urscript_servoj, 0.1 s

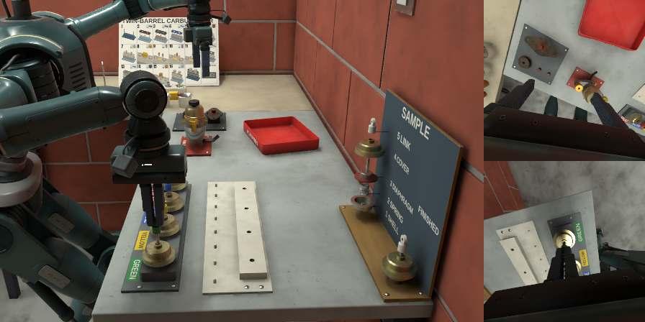R joints 97 114 -86 116 -88 100 -72, 242 -527 111, 1 0 -100, -96 27 -1, 4. L joints 109 31 -91 92 -73 98 -118, 466 120 205, 0 0 -100, 0 -100 0, 110. Torso joints 340. Base. Camera 186 -1189 504, 27 87 -41, 96 -29 0
servoj([1.6983, 1.9825, -1.5057, 2.0293, -1.5368, 1.7485, -1.2533]) # right
rq_move(245) # right
servoj([1.9020, 0.5452, -1.5841, 1.6106, -1.2796, 1.7163, -2.0552]) # left
rq_move(0) # left
set_torso([0.340])
set_base([0.000, 0.000, 0.0000])

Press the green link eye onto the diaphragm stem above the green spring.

servoj([1.6923, 1.9836, -1.5186, 2.0338, -1.5411, 1.7308, -1.2507]) # right
rq_move(255) # right
set_base([0.000, 0.000, 0.0003])
